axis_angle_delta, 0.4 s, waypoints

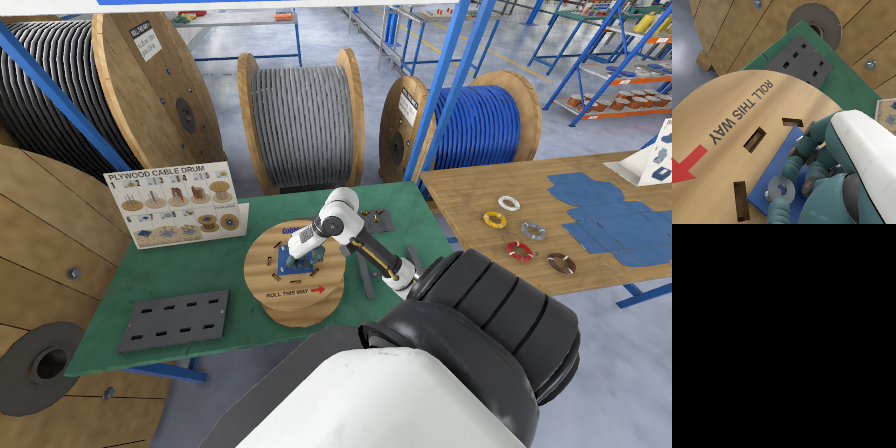R 337 -195 977, 0 1 -100, 41 91 1, 9, tips 18 30 106, 18 63 109, 6 44 68, -10 41 60, -22 40 54. Base. Head -41 51. Camera 48 -54 1546, 47 -41 -78, -66 -76 0

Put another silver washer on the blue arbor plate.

position: 0.0 0.0 -0.6; rotation: -0.64 0.77 0.05 0.1; gripper: 0.6; thumb: 0.0 0.1 -0.1; index: 0.1 -0.3 -0.2; middle: 0.0 0.0 -0.1; ring: 0.0 0.0 0.0; little: 0.0 0.0 0.0
base: 0.0 0.0 0.0
